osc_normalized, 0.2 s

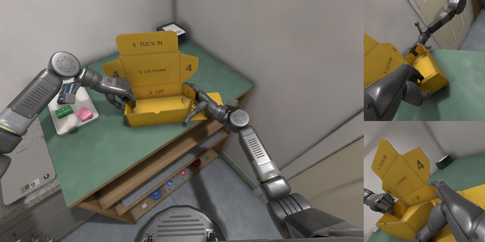R 514 -25 880, -1 99 -17, 99 3 14, 96, tips 15 -36 107, 21 130 107, 4 130 108, -13 131 104, -29 120 89. L 491 173 894, 5 -11 -99, -10 99 -11, 9, tips 15 -29 124, 16 -65 125, 6 -41 68, -10 -41 65, -22 -40 58. Base. Head -2 52. Camera 82 -15 1366, 58 -1 -81, -4 -100 -1

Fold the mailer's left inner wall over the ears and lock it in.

[0.000, 0.000, 0.000, 0.000, 0.000, 0.000, -1.00, 0.000, 0.000, 0.000, 0.000, 0.000, 0.000, 0.000, 0.000, 0.000, 0.000, 0.000, 0.000, 0.000, 0.000, 0.000, 0.000, 0.000, 0.000, 0.000, 0.000, 0.000, 0.77, 0.000, 0.000, 0.000, 0.000, 0.000, 0.000, 0.000, -0.008, 0.014, 0.000, 0.007, 0.005, -0.001, 0.001, 0.007, 0.000, 0.000, 0.000, 0.000, 0.000]
